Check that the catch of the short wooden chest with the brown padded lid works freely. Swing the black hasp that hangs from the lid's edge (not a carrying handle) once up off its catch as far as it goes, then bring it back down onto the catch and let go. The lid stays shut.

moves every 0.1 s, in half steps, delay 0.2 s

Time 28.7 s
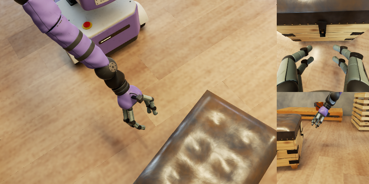C559 R485748369545581463437500423055t518464647i518535647m482535646r482465646e414630416

done
